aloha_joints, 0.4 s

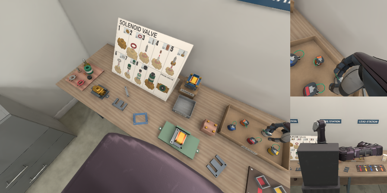R joints 94 84 -114 108 70 -36 27, 453 -358 771, -2 5 -100, 99 13 -2, 23, tips 13 21 105, 19 57 106, 5 57 105, -8 33 55, -17 32 50. Torso joints 535. Base. Camera 106 32 1240, 42 26 -87, 53 -85 0
[1.642, 1.471, -1.990, 1.888, 1.225, -0.636, 0.473, 0.29, 0.013, 0.021, 0.105, 0.019, 0.057, 0.106, 0.005, 0.057, 0.105, -0.008, 0.033, 0.055, -0.017, 0.032, 0.050, 0.535, 0.000, 0.000, 0.000]

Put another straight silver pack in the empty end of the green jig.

[1.565, 1.305, -1.913, 1.637, 0.896, -0.920, 1.285, 0.28, 0.013, 0.022, 0.104, 0.019, 0.056, 0.105, 0.005, 0.057, 0.105, -0.008, 0.034, 0.055, -0.018, 0.032, 0.050, 0.535, 0.000, 0.000, 0.000]
